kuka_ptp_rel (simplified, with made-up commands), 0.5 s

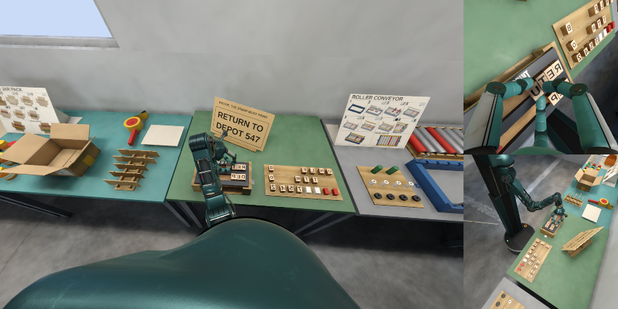R joints -34 24 108 -20 -102 153, 480 136 939, 11 -53 -84, -76 -59 27, 24, tips 0 -23 152, 11 6 148, -21 12 152. Torso joints 668. Base. Camera 101 20 1554, 57 16 -81, 27 -96 0

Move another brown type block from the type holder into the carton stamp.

PTP_REL {A1 0.50, A2 -1.16, A3 -0.59, A4 0.64, A5 1.92, A6 -0.08}
GRIP(9.1)
